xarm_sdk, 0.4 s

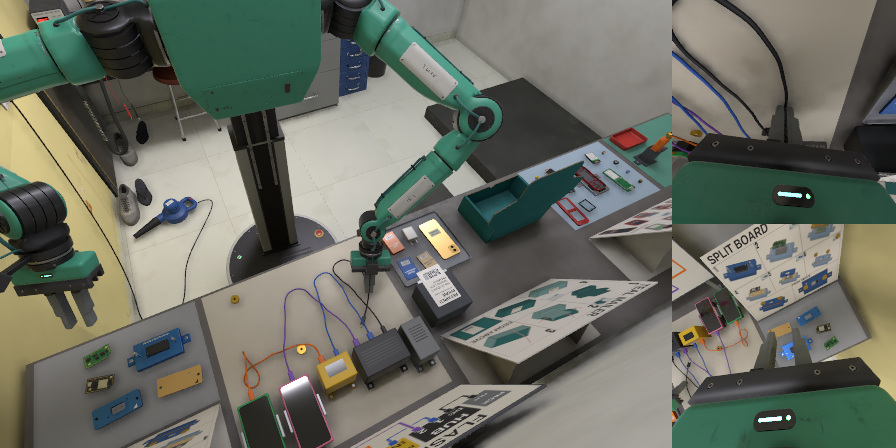R 534 -425 1205, 48 -10 -87, -22 -98 -1, 23. L 508 174 838, 45 -15 -88, 31 95 -1, 2. Base. Camera 892 -94 1816, -53 22 -82, 35 94 2
right.set_servo_cartesian([533.6, -425.5, 1204.6, -179.6, -29.5, -12.7])
right.set_gripper_position(179)
left.set_servo_cartesian([508.4, 174.4, 837.5, -179.6, 28.6, 162.4])
left.set_gripper_position(15)
base.move(0.0, 0.0, 0.0)

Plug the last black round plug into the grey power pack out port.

right.set_servo_cartesian([532.9, -425.1, 1205.3, -179.7, -29.5, -12.7])
left.set_servo_cartesian([496.6, 187.4, 842.3, -179.4, 28.3, 175.2])
left.set_gripper_position(0)
